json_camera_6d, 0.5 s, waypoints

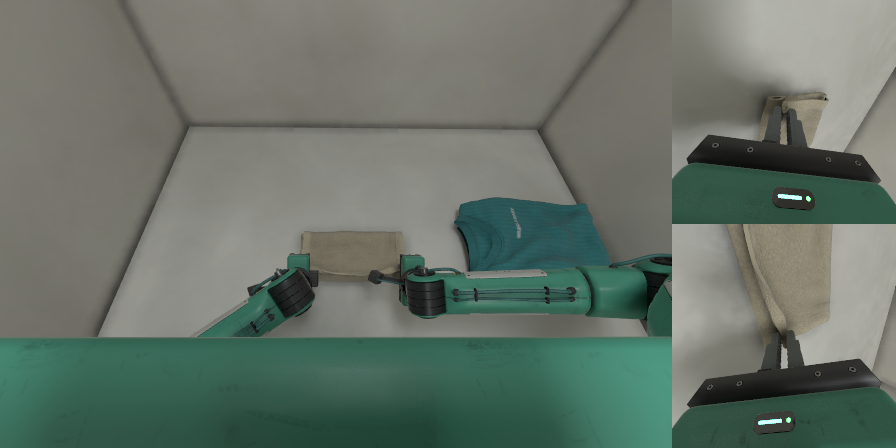R 175 123 762, 1 -5 100, 1 -100 -5, 9. L -86 121 762, 0 -5 100, 1 -100 -5, 9. Base. Head 0 57. Camera 1568, 0 -54 -84
{"right": {"position": [0.175, 0.123, 0.762], "rotation": [-1.000, -0.009, 0.010, 0.008, -0.999, -0.052], "gripper": 0.009}, "left": {"position": [-0.086, 0.121, 0.762], "rotation": [-1.000, -0.007, -0.002, 0.007, -0.999, -0.051], "gripper": 0.009}, "base": [0.000, 0.000, 0.000], "head": [-0.001, 0.998]}

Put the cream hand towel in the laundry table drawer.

{"right": {"position": [0.175, 0.126, 0.757], "rotation": [-1.000, -0.009, 0.010, 0.008, -0.999, -0.052], "gripper": 0.028}, "left": {"position": [-0.085, 0.124, 0.756], "rotation": [-1.000, -0.004, 0.001, 0.004, -0.999, -0.050], "gripper": 0.028}, "base": [0.000, 0.000, 0.000], "head": [-0.001, 0.996]}
